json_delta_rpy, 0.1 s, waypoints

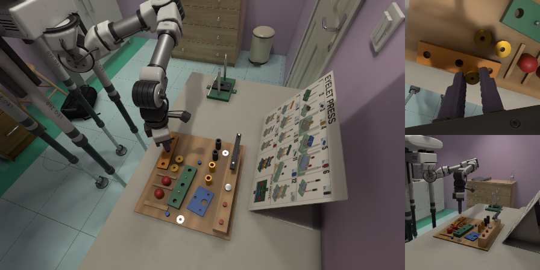R 615 -184 101, 1 -1 -100, 52 -85 1, 18. Base. Camera 851 -489 639, -19 56 -81, 97 26 -5

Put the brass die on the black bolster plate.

{"arm": {"position": {"x": 22.1, "y": 88.8, "z": 26.1}, "rotation": {"roll": 0.5, "pitch": 0.0, "yaw": -2.6}, "grip": 0.00}, "base": {"forward": 0.3, "left": -0.1, "turn_left": 0.0}}
